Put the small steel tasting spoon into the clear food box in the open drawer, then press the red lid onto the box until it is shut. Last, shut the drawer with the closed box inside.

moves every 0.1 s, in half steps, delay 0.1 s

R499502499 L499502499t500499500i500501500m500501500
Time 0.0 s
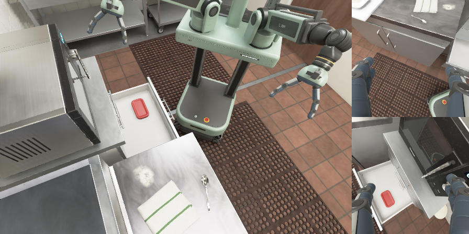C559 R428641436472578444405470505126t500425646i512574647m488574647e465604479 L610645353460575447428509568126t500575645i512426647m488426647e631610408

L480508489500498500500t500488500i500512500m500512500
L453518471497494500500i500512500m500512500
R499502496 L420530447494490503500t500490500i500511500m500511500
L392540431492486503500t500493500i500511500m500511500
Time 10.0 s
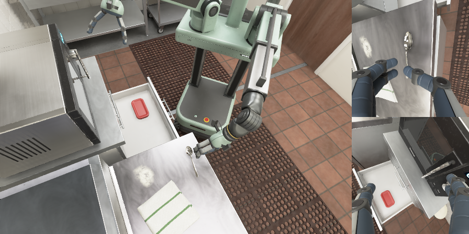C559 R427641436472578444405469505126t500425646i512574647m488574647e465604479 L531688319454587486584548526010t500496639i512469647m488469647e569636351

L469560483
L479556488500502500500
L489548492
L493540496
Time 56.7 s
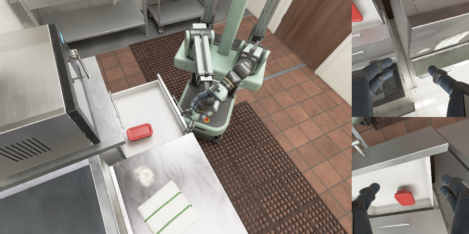C559 R525771400455588489518497402114t500434646i512565647m488565646e547712431 L528678364431550448539465415065t500542646i512459647m488459647e582658415

R617552552506510508500
R583568544503508508500
R551578533502506507500
R520576517
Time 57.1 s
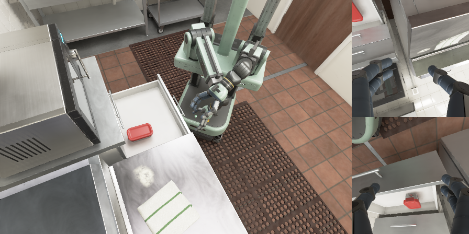C559 R543779408449586493513500401114t500434646i512565647m488565646e565719434 L528678364431550448539465415065t500542646i512459647m488459647e582658415

R497566503500504500500
R489544497500502500500
hold
hold
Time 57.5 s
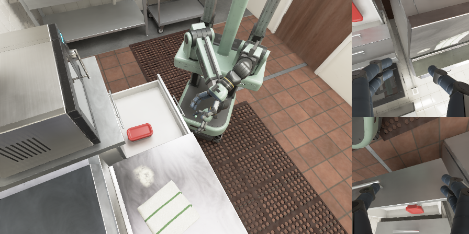C559 R544789409448585494511500401114t500434646i512565647m488565646e568727435 L528678364431550448539465415065t500542646i512459647m488459647e582658415

hold
hold
R481502490
R463502483500498503500
R437502470499496504500
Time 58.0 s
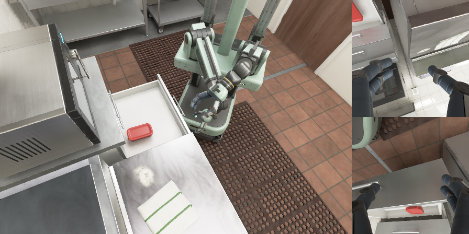C559 R543789409448585494512501401114t500434646i512565647m488565646e567728434 L528678364431550448539465415065t500542646i512459647m488459647e582658415

R417502461499494507500
R399502455497492509500
R381502448497492511500
R373502444497492511500m500502500
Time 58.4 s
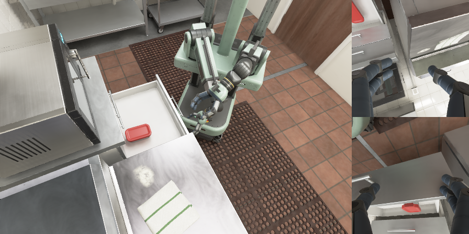C559 R532789404446583492515500401113t500434646i512565647m488563647e560729431 L529678364431550448539465415065t500542646i512459647m488459647e582658415

R371502441497492511500
R371502441497492511500m500503500
R371502441496492513500
R371502441496490513500m500505499
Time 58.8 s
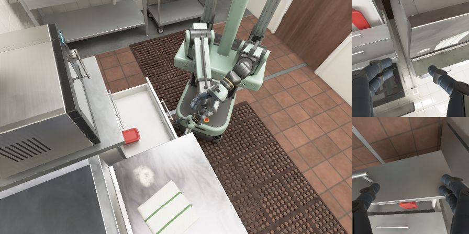C559 R513790395441580488520500402112t500434646i512565647m488562647e547731425 L528678364431550448539465415065t500542646i512459647m488459647e582658415

R369502442496490513500
R369502442496490513500m500505499
R369504442496490513500m500506499
R371504441496490513500
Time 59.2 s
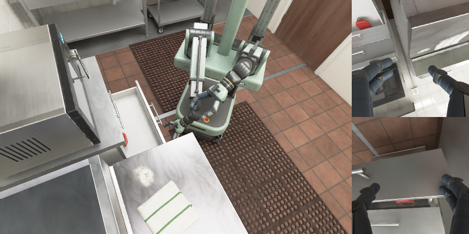C559 R493790386437576484525500403113t500434646i512565647m488563647e533734419 L528678364431550448539465415065t500542646i512459647m488459647e582658415

R372504442496490513500
R372504442494490511500m500504499
R372502442494490511500
R375502445496490510500m500503499
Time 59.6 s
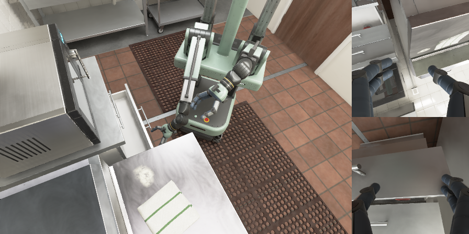C559 R473790377433571478531500405114t500434646i512565647m488566647e518737413 L528678364431550448539465415065t500542646i512459647m488459647e582658415

R381502448496492510500m500502499
R389504450496492510500m500501499
R399504455496492510500
R410504460497494509500m500500499
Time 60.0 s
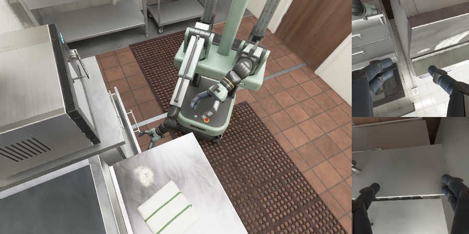C559 R454790369431567473536500407115t500434646i512565647m488567646e504740407 L528678364431550448539465415065t500542646i512459647m488459647e582658415

R422504466496494507500
R433504471497496506500m500499500
R445502474497496506500
R456502479m500498501
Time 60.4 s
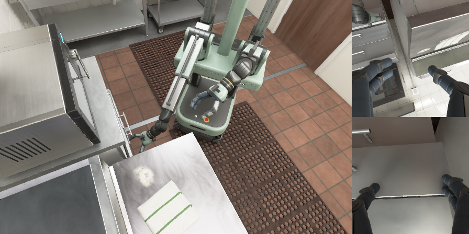C559 R441790363429564469540500408115t500434646i512565647m488567645e493742403 L528678364431550448539465415065t500542646i512459647m488459647e582658415

R467502485
R480502492499500501500m500498501
R490502496m500499501
hold
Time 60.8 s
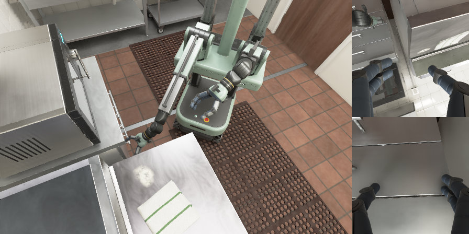C559 R435790360429562468541500409114t500434646i512565647m488565646e489743401 L528678364431550448539465415065t500542646i512459647m488459647e582658415

hold
R518502507
R541498518
R568490530
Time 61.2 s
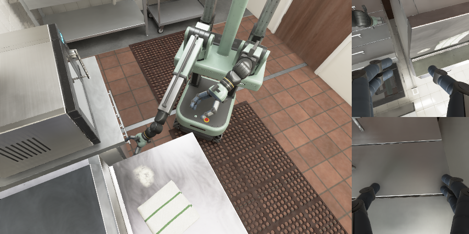C559 R435790360428562467541500409114t500434646i512565647m488565647e489744401 L528678364431550448539465415065t500542646i512459647m488459647e582658415

R585482539
R594478541
R591478541
R585478539
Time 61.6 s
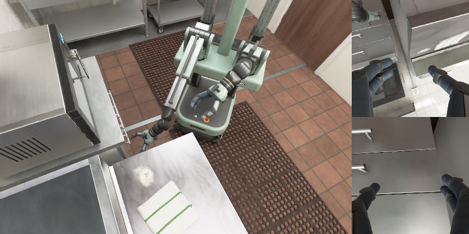C559 R445788365428562467541500409114t500434646i512565647m488565647e499741407 L528678364431550448539465415065t500542646i512459647m488459647e582658415

R575480534
R564482529
R553486523
R536492515
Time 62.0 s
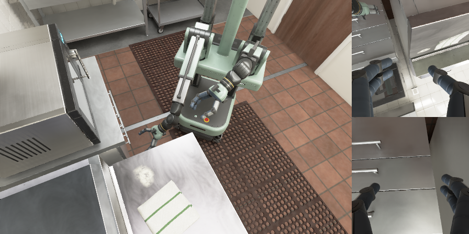C559 R460784371428562467541500409114t500434646i512565647m488565647e510737413 L528678364431550448539465415065t500542646i512459647m488459647e582658415

hold
hold
hold
hold
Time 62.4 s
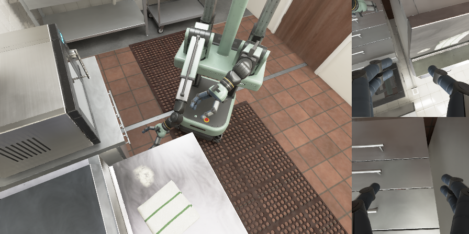C559 R464783373428562467541500409114t500434646i512565647m488565647e514736415 L528678364431550448539465415065t500542646i512459647m488459647e582658415

hold
hold
hold
hold
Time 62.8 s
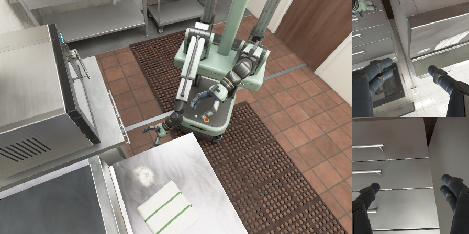C559 R464783373428562468541500409114t500434646i512565647m488565647e514736415 L528678364431550448539465415065t500542646i512459647m488459647e582658415

hold
hold
hold
hold
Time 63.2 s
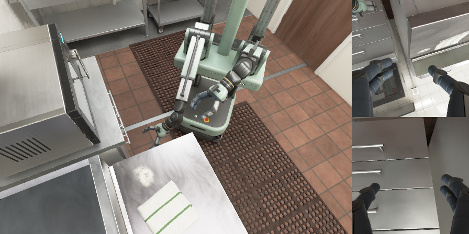C559 R464783373428562468541500409114t500434646i512565647m488565647e514736415 L528678364431550448539465415065t500542646i512459647m488459647e582658415

done
